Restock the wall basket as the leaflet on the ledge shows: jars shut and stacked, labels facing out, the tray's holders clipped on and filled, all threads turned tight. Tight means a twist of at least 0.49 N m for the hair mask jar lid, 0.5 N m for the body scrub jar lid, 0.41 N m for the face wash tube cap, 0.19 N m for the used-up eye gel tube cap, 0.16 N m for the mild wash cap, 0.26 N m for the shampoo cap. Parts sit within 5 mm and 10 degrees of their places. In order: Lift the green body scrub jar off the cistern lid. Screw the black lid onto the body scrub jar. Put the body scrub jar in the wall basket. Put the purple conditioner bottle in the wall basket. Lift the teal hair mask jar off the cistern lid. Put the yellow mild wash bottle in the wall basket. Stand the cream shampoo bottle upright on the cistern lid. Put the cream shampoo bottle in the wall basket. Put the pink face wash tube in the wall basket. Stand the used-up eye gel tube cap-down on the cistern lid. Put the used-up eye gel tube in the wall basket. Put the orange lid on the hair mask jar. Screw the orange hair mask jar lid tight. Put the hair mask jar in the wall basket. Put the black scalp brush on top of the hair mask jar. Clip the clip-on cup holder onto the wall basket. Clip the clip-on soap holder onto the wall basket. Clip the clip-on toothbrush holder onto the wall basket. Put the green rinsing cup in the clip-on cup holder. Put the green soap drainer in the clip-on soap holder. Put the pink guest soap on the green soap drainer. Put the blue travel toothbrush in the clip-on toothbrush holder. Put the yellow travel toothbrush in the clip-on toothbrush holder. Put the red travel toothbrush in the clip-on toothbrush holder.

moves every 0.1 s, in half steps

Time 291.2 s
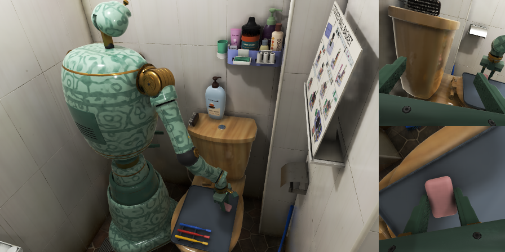C536 R522793472514599490445499417037e482680453 L438743558599500487487501401106e348688538

R465506557500514500500
R472512546500508500500
R482508528500504500500
R490504514
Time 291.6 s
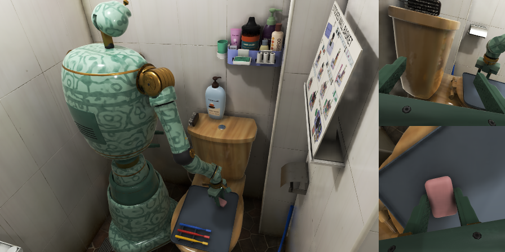C536 R517795480514598489441499420037e478683458 L438744558599500487487501401106e348688538

hold
hold
hold
R501502498
R501506498500502500500
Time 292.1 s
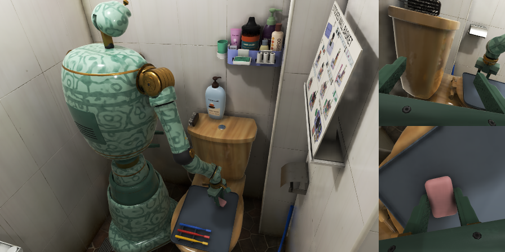C536 R517796481514599489440500420037e478683458 L438743558599500487487501401106e348688538

R500510500
R500512500499500498500
R500510500499500498500
R500510500
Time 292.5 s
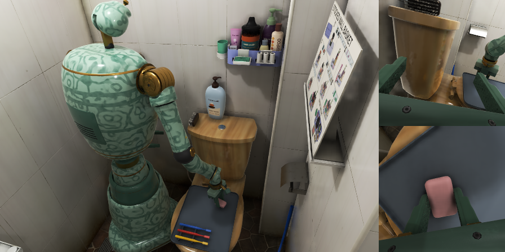C536 R517799481514598489440500420037e478684461 L438743558599500487487501401106e348688538

R500510500
R500510500
R500510500
R500510500
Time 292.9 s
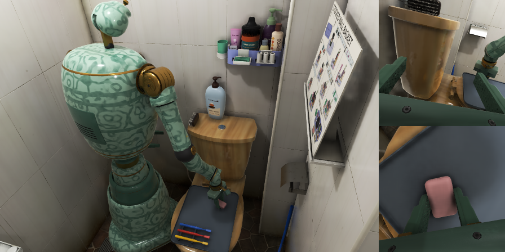C536 R517800481514598489440500420037e479684464 L438743558599500487487501401106e348687538

R500500500
hold
hold
hold
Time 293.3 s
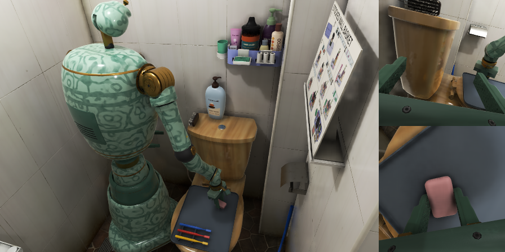C536 R517800481514598489440500420037e479684464 L438743558599500487487501401106e348688538

hold
hold
R500500500500500500510
R500500500500500500509
hold
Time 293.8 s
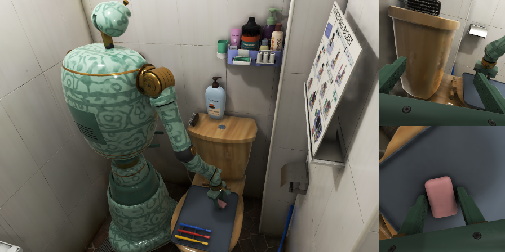C536 R517801481514598489440500420046e479684464 L438744558599500487487501401106e348688538

hold
R500494500
R497478503
R493458504500502500500
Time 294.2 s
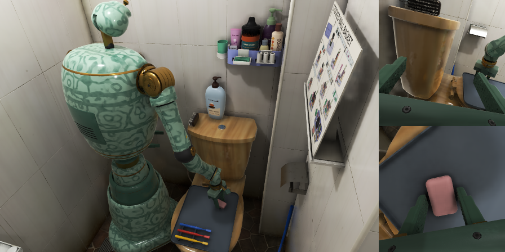C536 R517800481514598489440500420046e478684462 L438744558599500487487501401106e348688538

R490438505500504500500
R488428507504512501500
R489440503518534503500
R492460498529554506532
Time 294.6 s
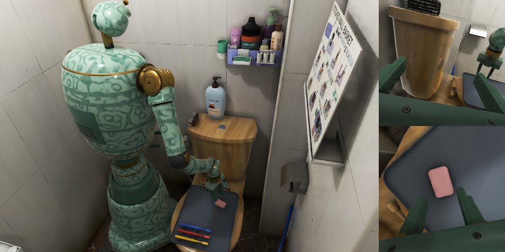C536 R514785482512599492430503428046e473680449 L438744558599500487487501401106e348688538

R493476494535562510500
R494484492537562511500e475486472
R496490491537562509500
R497494489536564506500
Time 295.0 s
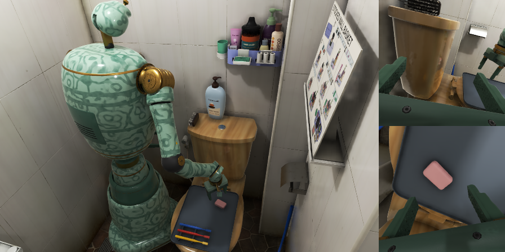C536 R513781481507599514405511469078e468677442 L438743558599500487487501401106e348687538

R498498485534564504500
R498498485535564502500
R496498484535562500500e463496491
R498498485535562500500e459500497
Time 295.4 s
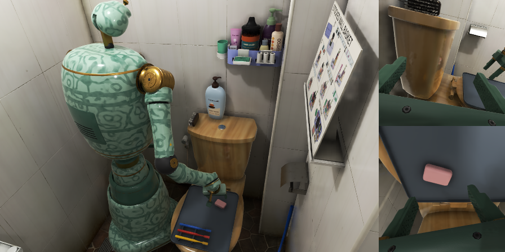C536 R513781478516593534402510519078e461675439 L438743558599500487487501401106e348687538

R496496484535560500500e458504502
R496496484532554499500
R495496488523540498500
R497496495515524498500
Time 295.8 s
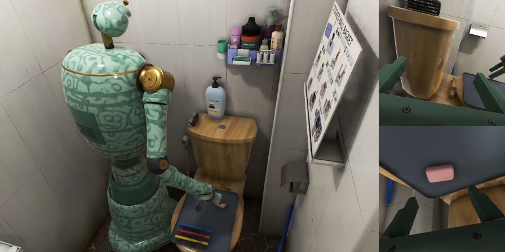C536 R512780474532584544417502556078e452676441 L438743558599500487487501401106e347688537

R498498499509510498500
hold
hold
hold
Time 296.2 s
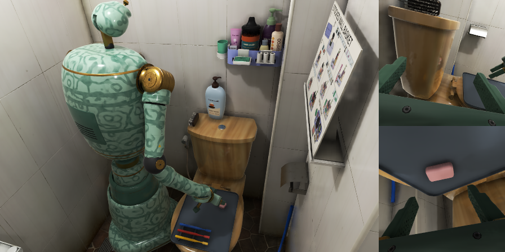C536 R512780474535582546420500560078e450677443 L438743558599500487487501401106e347688537

R500504500 L500506500
R498518499e495520511 L498520499e502518499
R498532499e491538516 L500532500e501532498
R500536500e492542514 L500536500e499538498
